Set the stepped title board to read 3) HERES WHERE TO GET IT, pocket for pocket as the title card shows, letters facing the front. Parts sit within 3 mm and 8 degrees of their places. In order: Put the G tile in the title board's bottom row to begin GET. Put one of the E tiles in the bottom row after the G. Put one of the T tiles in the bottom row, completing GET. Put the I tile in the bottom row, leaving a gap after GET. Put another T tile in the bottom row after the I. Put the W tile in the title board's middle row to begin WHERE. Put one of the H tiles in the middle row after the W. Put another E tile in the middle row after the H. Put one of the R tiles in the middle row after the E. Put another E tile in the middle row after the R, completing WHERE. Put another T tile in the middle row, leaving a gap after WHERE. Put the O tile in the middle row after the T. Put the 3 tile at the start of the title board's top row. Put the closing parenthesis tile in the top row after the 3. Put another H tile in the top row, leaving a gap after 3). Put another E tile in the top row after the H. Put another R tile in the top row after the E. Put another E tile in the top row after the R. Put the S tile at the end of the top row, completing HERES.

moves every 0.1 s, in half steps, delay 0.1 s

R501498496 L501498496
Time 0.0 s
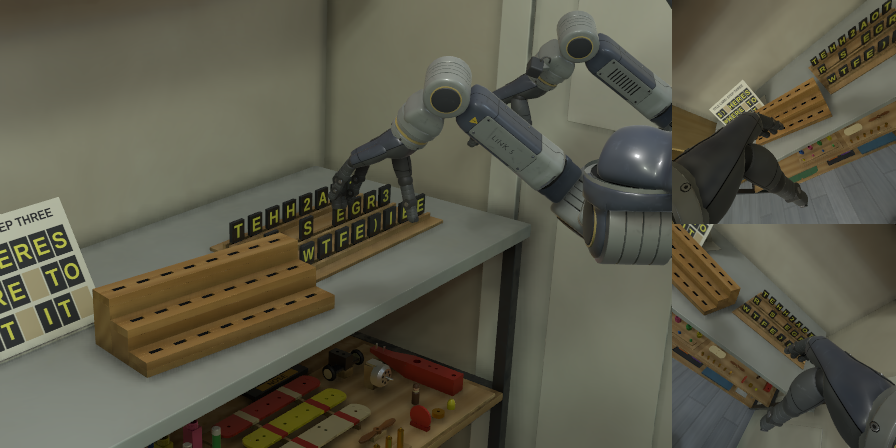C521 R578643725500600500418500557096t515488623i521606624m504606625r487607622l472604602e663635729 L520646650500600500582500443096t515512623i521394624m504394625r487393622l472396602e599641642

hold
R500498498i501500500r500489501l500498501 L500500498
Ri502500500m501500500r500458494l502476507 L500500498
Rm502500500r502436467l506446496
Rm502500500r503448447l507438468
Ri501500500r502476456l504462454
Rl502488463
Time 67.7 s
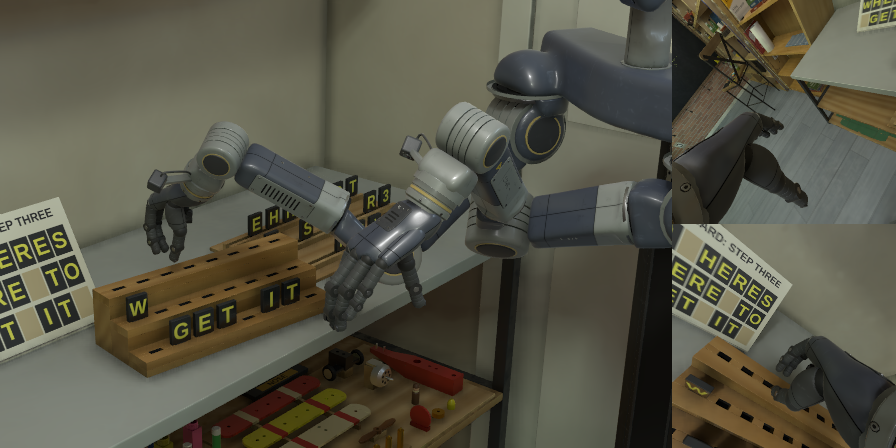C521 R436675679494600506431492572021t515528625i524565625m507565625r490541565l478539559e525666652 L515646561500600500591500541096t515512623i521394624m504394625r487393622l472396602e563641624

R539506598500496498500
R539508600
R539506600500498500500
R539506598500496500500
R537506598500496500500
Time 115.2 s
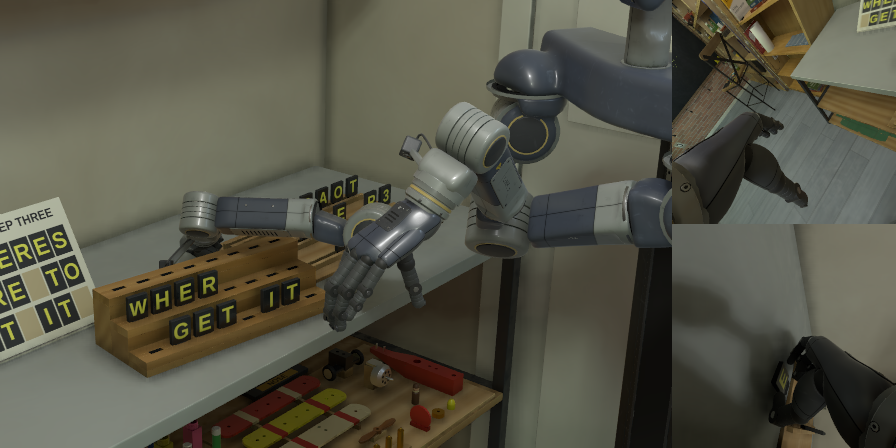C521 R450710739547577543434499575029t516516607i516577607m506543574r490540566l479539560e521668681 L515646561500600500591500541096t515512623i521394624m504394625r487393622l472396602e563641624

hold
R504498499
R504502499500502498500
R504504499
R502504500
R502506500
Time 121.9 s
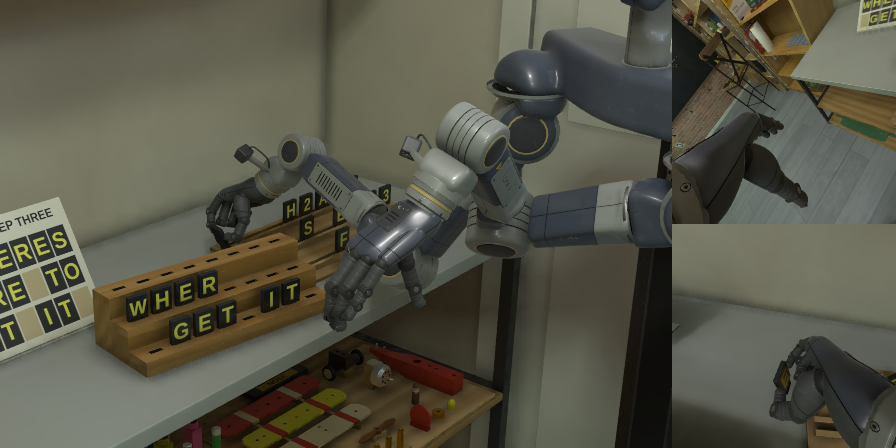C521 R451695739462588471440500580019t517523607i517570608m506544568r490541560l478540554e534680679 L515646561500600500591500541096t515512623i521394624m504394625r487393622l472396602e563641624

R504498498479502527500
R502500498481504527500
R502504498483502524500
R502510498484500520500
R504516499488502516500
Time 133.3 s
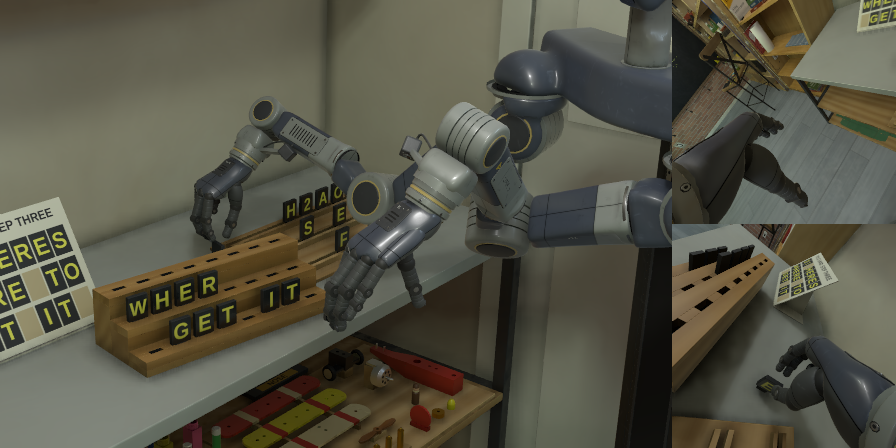C521 R450692739494600495419492442020t515529625i524564625m506564626r490540566l479539560e525663708 L515646561500600500591500541096t515512623i521394624m504394625r487393622l472396602e563641624

hold
R502498500t500502500m500498500
R502512498t500507500i500496501m500494500
R502524498i500496500
R504520498t500506500i500495500m500494500
R502510500t500506500i500493500m500494500
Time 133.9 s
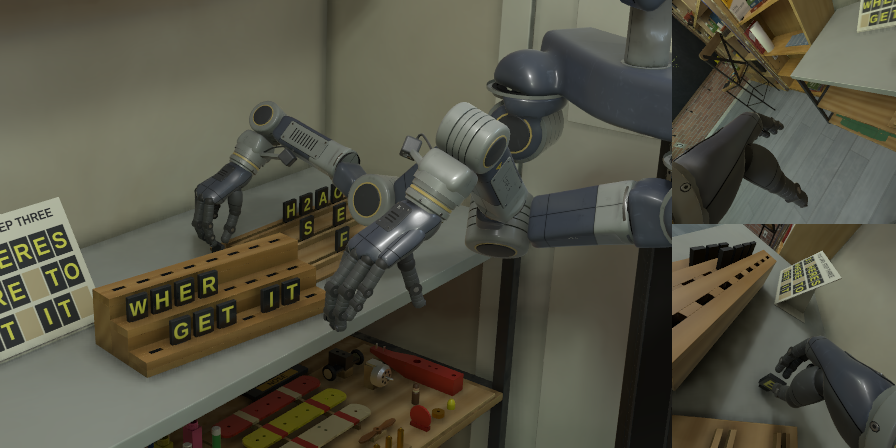C521 R450695739494600495419492442011t515534625i524562626m506560626r490540566l479539560e525664708 L515646561500600500591500541096t515512623i521394624m504394625r487393622l472396602e563641624

R502504500t500505500i500495500m500494500
Rt500501499i500494499m500499499
Rt500508497i499497498m500497498r500500499l500500499
Rt501515494i499495497m500494496r500500497l500500497
Rt502520492i498494497m499491495l501500497
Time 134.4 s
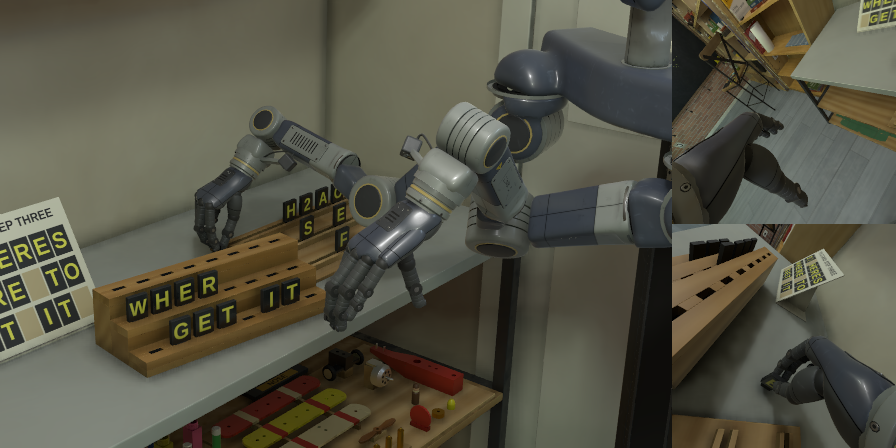C521 R450697739494600495419492442005t515536625i524556626m506556626r490540566l479539560e526664708 L515646561500600500591500541096t515512623i521394624m504394625r487393622l472396602e563641624

Rt502519493i498492497r500500497
R504496498m499491496r500500497l501501498
R504490498t502517494l501500498
R504476499r500500497l500500498
R502458500r500500497l500500498
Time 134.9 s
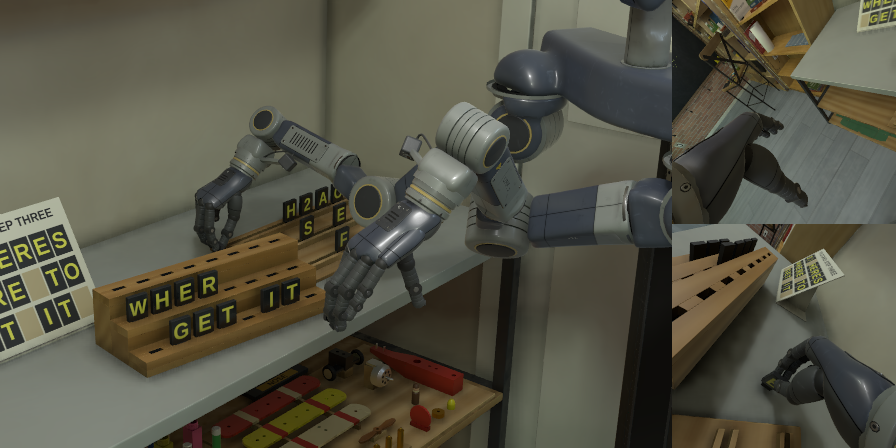C521 R451696739494600495419492442003t515539624i523557625m506556625r490540562l479540556e526665708 L515646561500600500591500541096t515512623i521394624m504394625r487393622l472396602e563641624

R502440500
R502430498r500501497l500501498
R503436494500504500500
R505446489500508500500
R506456485500516500500r500501499l500501499
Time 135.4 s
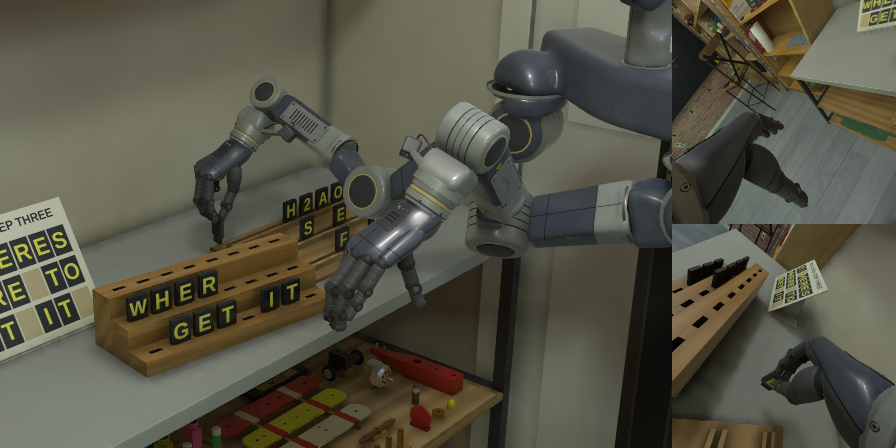C521 R450681738493600495418492443003t515538624i523557625m506556625r490541558l479541553e523660709 L515646561500600500591500541096t515512623i521394624m504394625r487393622l472396602e563641624

R506462483500526500500
R507468477500530500500
R508472471500530500500r499501499l500501499
R508476465500530500500e501520458
R509480463500530500500
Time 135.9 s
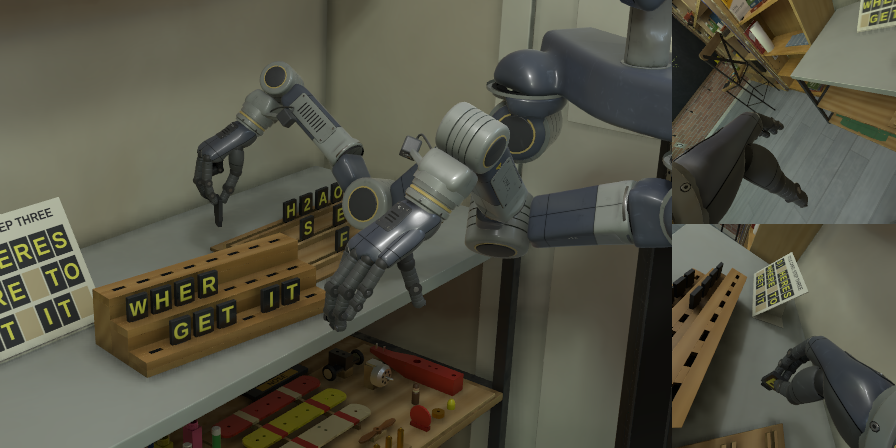C521 R452672733492600497407492463003t515538624i523557625m506556625r490542557l478542551e523664702 L515646561500600500591500541096t515512623i521394624m504394625r487393622l472396602e563641624

R511484458500532500500
R510486454500534500500
R510488452500534500500
R510492452500534498500
R510494454500536498500
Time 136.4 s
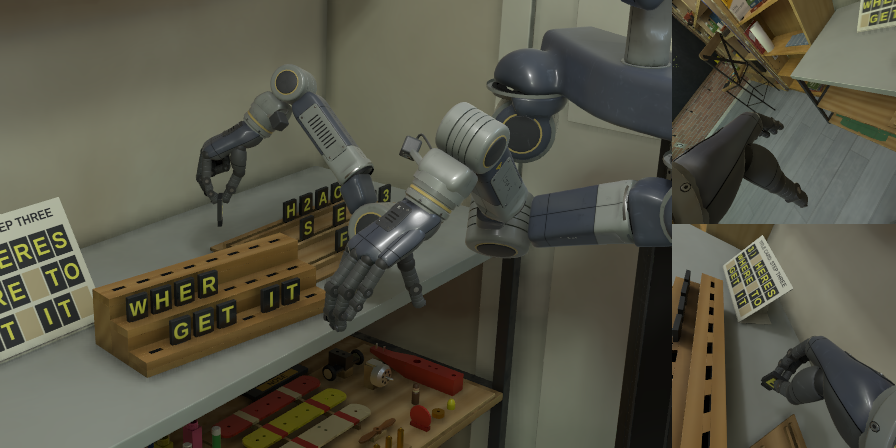C521 R454668721492600500401492494003t515538624i523557625m506556625r490542556l478542551e525671690 L515646561500600500591500541096t515512623i521394624m504394625r487393622l472396602e563641624

R510496454500536500500
R510496452500534500500
R510496452500534500500
R510496452500534500500
R510496452500536500500
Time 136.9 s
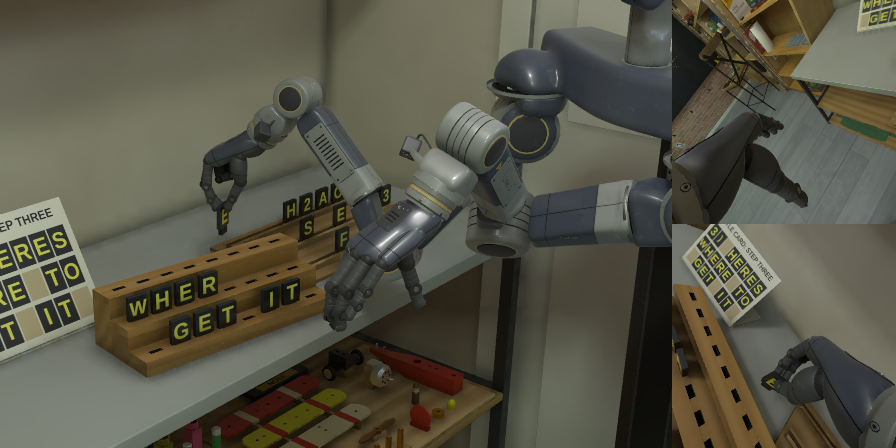C521 R456667709492600502404492528003t515538624i523557625m506556625r490542556l478542551e529676679 L515646561500600500591500541096t515512623i521394624m504394625r487393622l472396602e563641624

R512498452500536500500
R512500452500534500500
R510500452500534498500
R510502452500536498500
R510504452502534500500
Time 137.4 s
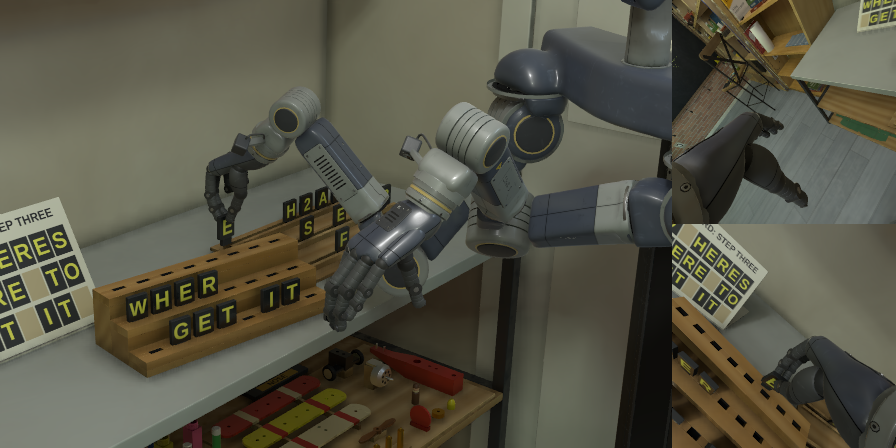C521 R458667696493600504419492558003t515538624i523557625m506556625r490542556l478542551e531678671 L515646561500600500591500541096t515512623i521394624m504394625r487393622l472396602e563641624

R510510454502530500500
R510524454500518500500
R510538456
R507542473
R505540489
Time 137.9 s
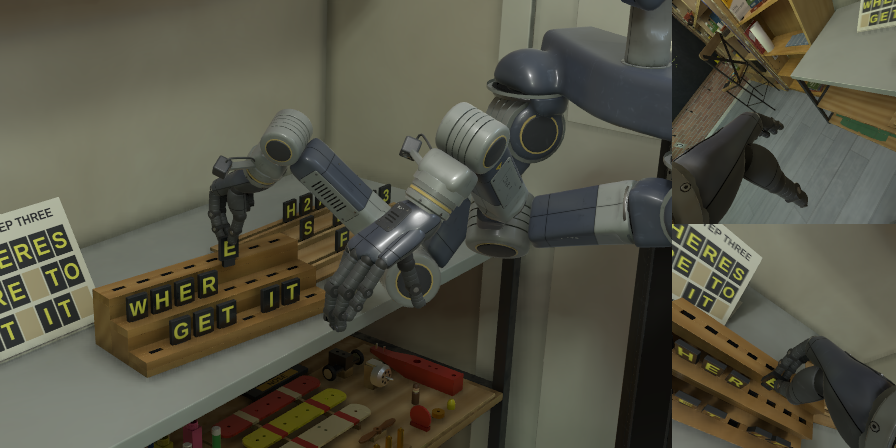C521 R460673683495600506434492574003t515538624i523557625m506556625r490542556l478542551e535680665 L515646561500600500591500541096t515512623i521394624m504394625r487393622l472396602e563641624

R503524496
hold
R502498500
hold
hold
R502502500500496500500
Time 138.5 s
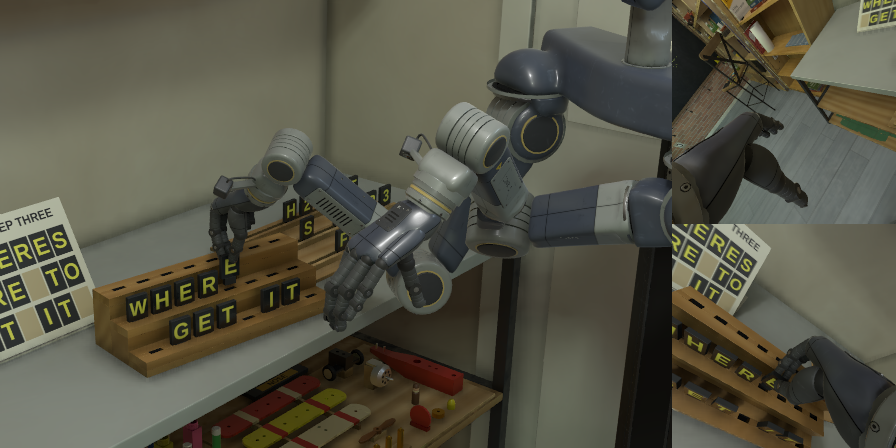C521 R460679682495600506434492574003t515538624i523557625m506556625r490542556l478542551e539682665 L515646561500600500591500541096t515512623i521394624m504394625r487393622l472396602e563641624

R502508498500490500500
R504510498500488500500
R504508499
R502506500
R502508500
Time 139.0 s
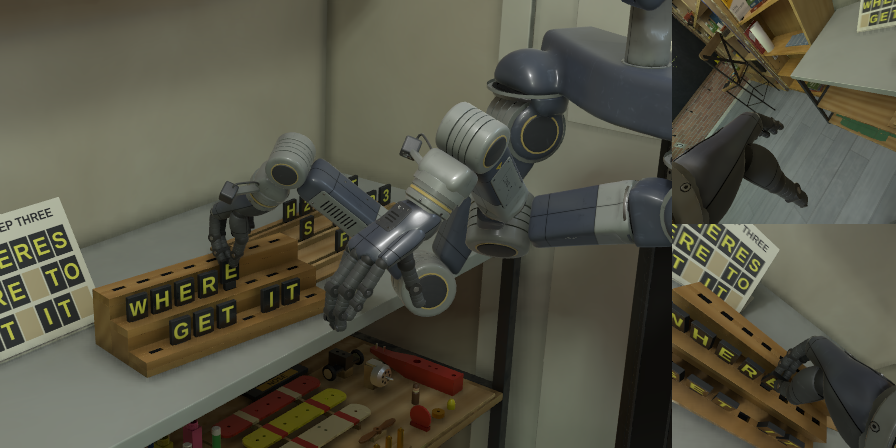C521 R460681682495600506429492570003t515538624i523557625m506556625r490542556l478542551e541684666 L515646561500600500591500541096t515512623i521394624m504394625r487393622l472396602e563641624

R504508498
R504508498
R502508500
R502508500
R502506500
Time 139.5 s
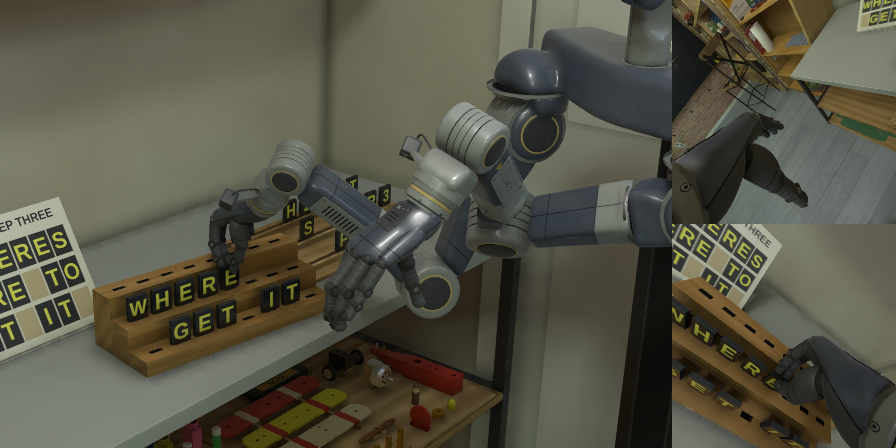C521 R460684682495600506429492570003t515538624i523557625m506556625r490542556l478542551e542685666 L515646561500600500591500541096t515512623i521394624m504394625r487393622l472396602e563641624

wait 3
Rt501510497i499495499m500494498r500501500
R504504499t500502500i500499500m500499500r500501500
R504502499t500499500i500501500m500501500r500499500
R502500500t500498500i500503500m500503500r500499500
R502498500t500497499i500504499m500504499
R504492499t500493500i500506500m500507500r500500501l500499501
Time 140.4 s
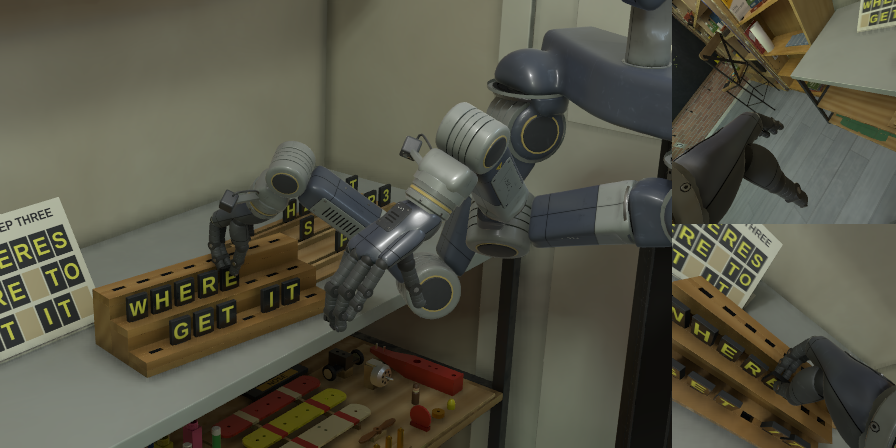C521 R460684682495600506429492570007t515536625i523559625m507558626r490542556l478542551e543685666 L515646561500600500591500541096t515512623i521394624m504394625r487393622l472396602e563641624

R504480499t500493500m500506500r500498503l501498504
R504470501r500499506l500499503
R509466519r500499504l501498505
R517468540r500500503l500500503
R527476565r500500502l500500503
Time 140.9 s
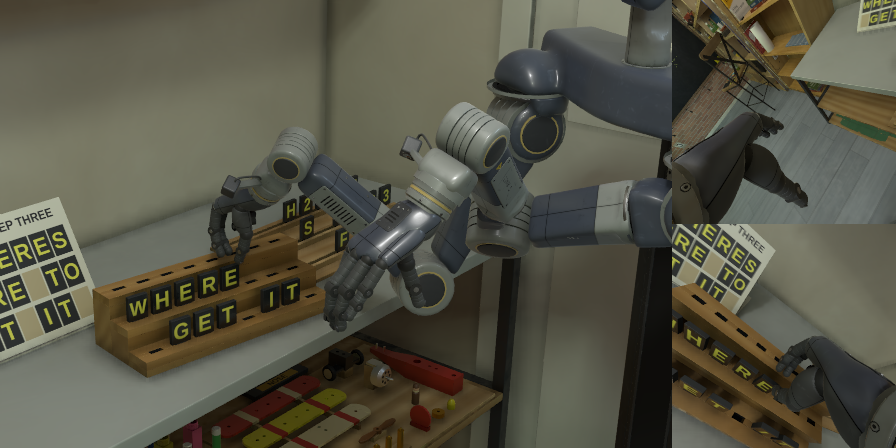C521 R462678685495600506429492570020t515529624i524564625m507564626r490540561l478540556e540683666 L515646561500600500591500541096t515512623i521394624m504394625r487393622l472396602e563641624

R533488586500498500500r500500502l500500502
R537498596r500500502
R539502598500498500500r500500502
R539502598r500500502l501500501
R539502598r500500502
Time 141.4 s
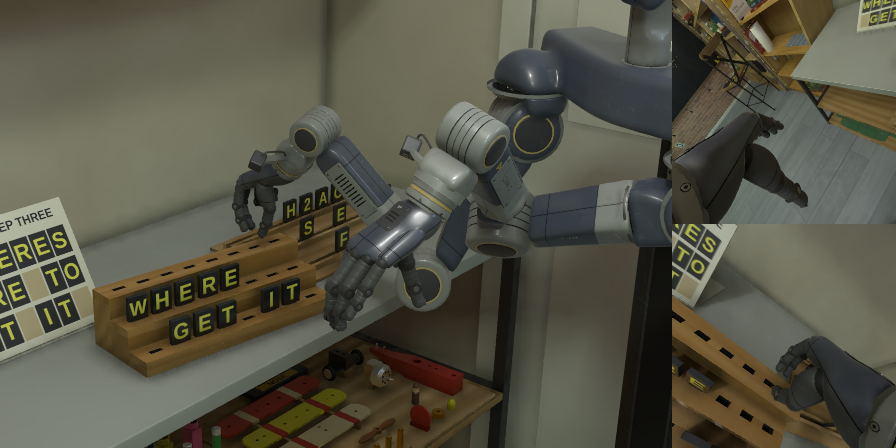C521 R471677710494600505428492569020t515529624i524564625m507564626r490540564l478540558e541685673 L515646561500600500591500541096t515512623i521394624m504394625r487393622l472396602e563641624

R537502596500498500500
R537502596l500499501
R539502598500498502500
R539502598
R539502598502498500500
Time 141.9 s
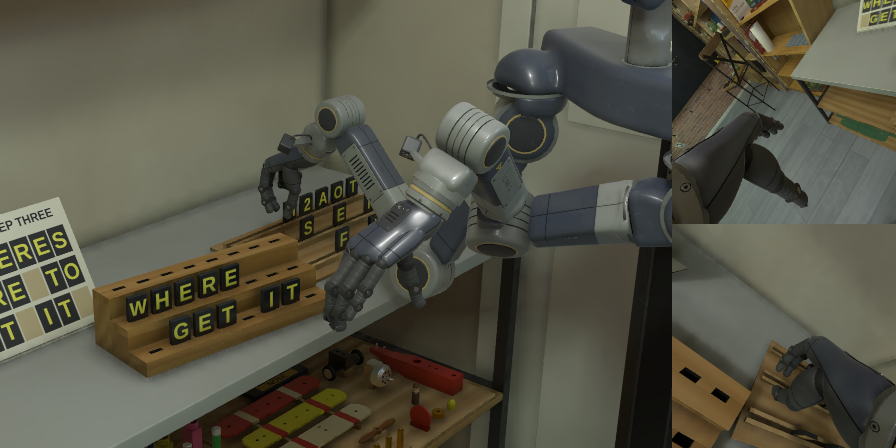C521 R481678737494600505426492567020t515529624i524564625m507564626r490540566l479539560e542685682 L515646561500600500591500541096t515512623i521394624m504394625r487393622l472396602e563641624

R537504596
R537504596
R539502598500498502500
R539502598
R539502596500498500500
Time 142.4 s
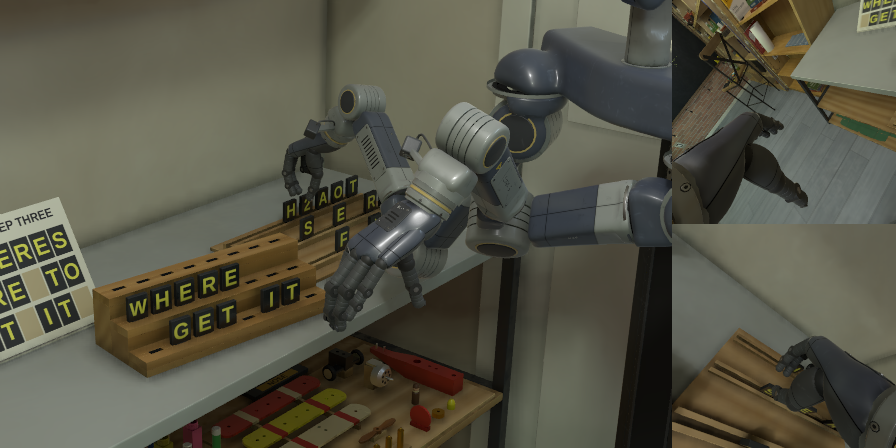C521 R490679765494600505425492566020t515529624i524564625m507564626r490540566l479539560e539682694 L515646561500600500591500541096t515512623i521394624m504394625r487393622l472396602e563641624

R537502596
R537502596
R536502592502498502500
R536502588
R533500580
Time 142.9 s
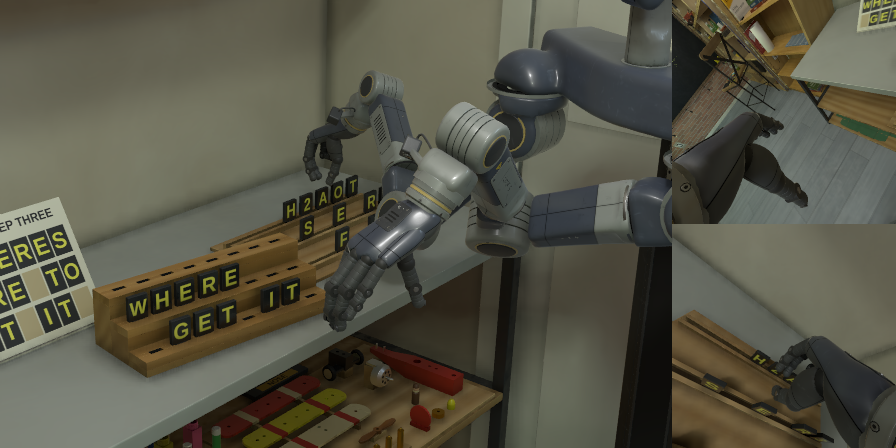C521 R500680792494600505424492564020t515529624i524564625m507565626r490540566l479539560e537674710 L515646561500600500591500541096t515512623i521394624m504394625r487393622l472396602e563641624

R530500575500500500500
R527500569500498500500
R527500565
R526502561
R524502557
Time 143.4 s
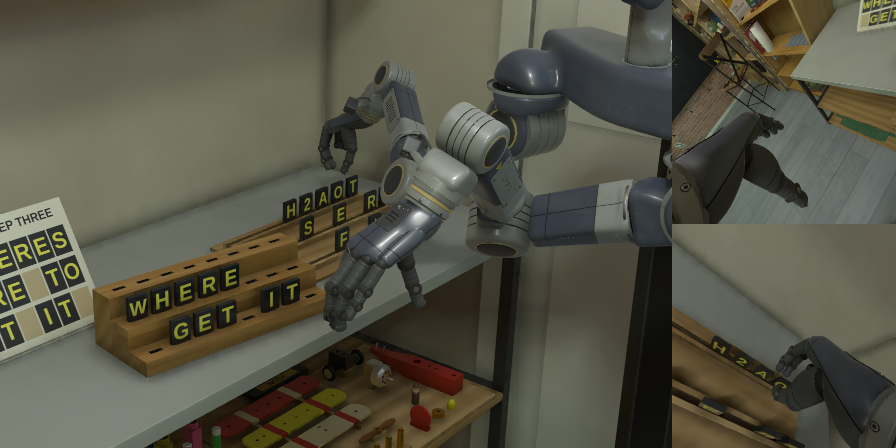C521 R507681812494600504423493564020t515529624i524564625m507565626r490540566l479539560e540664725 L515646561500600500591500541096t515512623i521394624m504394625r487393622l472396602e563641624

R523502553
R521502550
R520506546
R520508542
R517512538
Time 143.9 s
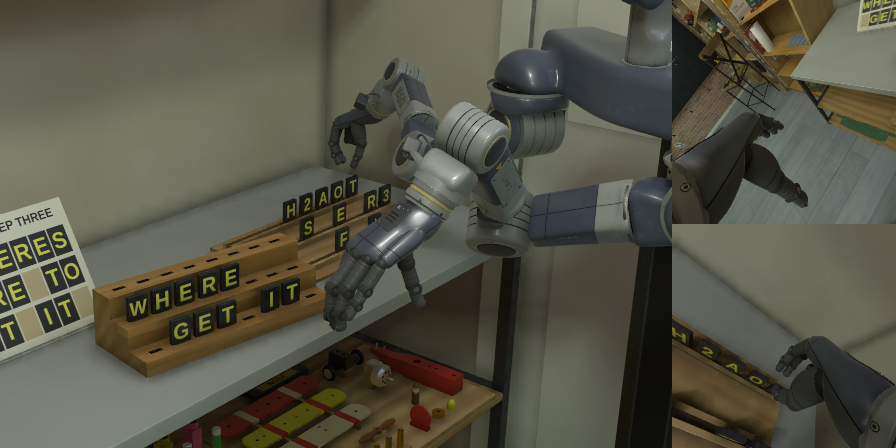C521 R513683827494600504423493564020t515529624i524564625m507565626r490540566l479539560e545655736 L515646561500600500591500541096t515512623i521394624m504394625r487393622l472396602e563641624

R514516532
R511524523
R508528513
R504520503
hold
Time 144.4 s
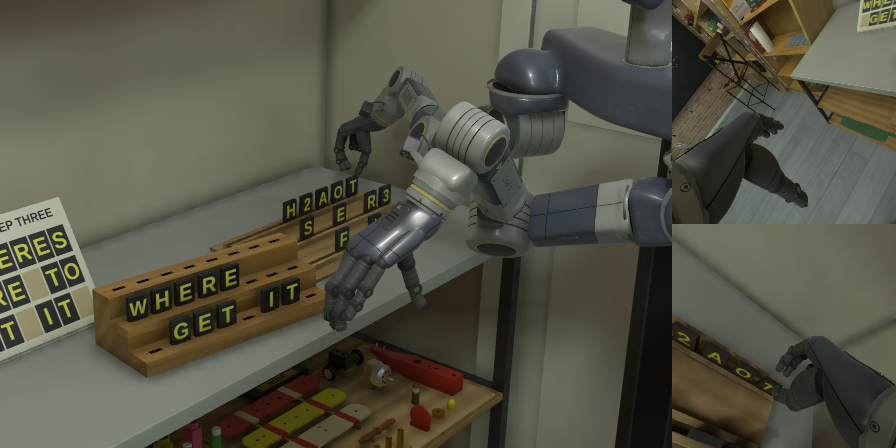C521 R515690834494600504423493564020t515529624i524564625m507565626r490540566l479539560e551649742 L515646561500600500591500541096t515512623i521394624m504394625r487393622l472396602e563641624

hold
hold
hold
hold
R502514498t500505500i500495500m500494500
R504528498
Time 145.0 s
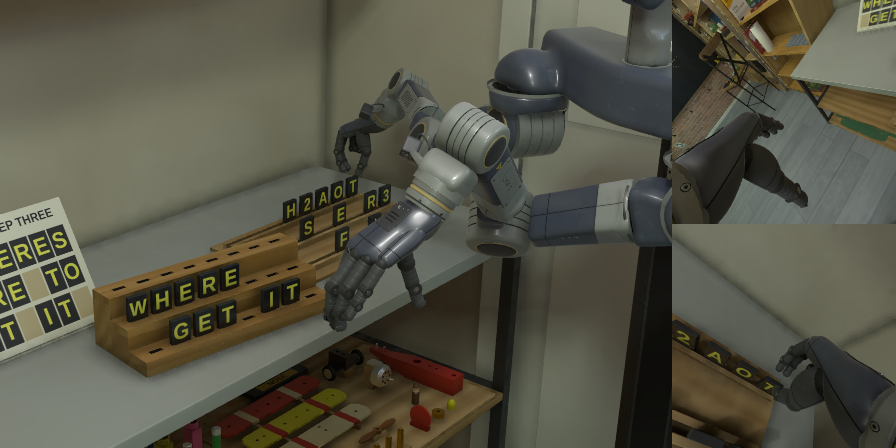C521 R515690834494600505423492564020t515529624i524564625m507564626r490540566l479539560e551650741 L515646561500600500591500541096t515512623i521394624m504394625r487393622l472396602e563641624

R504524499t500505500i500495500m500494500
R502512500t500505500i500494500m500494500
Rt500504500i500495500m500494500
R504500498t500505500i500494500m500494500
Rt500501499m500498499
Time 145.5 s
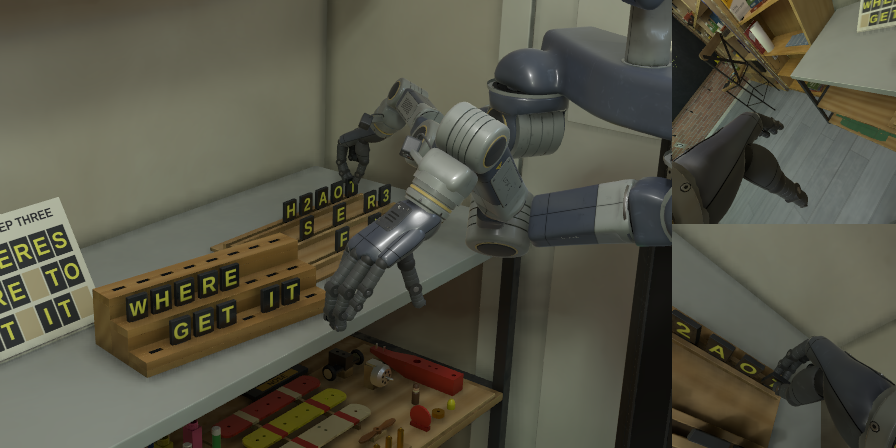C521 R515695834494600505423492564005t515535625i524556626m507555626r490540566l479539560e551651741 L515646561500600500591500541096t515512623i521394624m504394625r487393622l472396602e563641624

Rt500508497i499496498m499496497r500500499l500500499
Rt501515494i498494497m499494496r500500497l501500497
Rt502520493i498493497m499492496
R502496500r500500497l501501497
R502490498t502517494i499492497r500500497l501501497
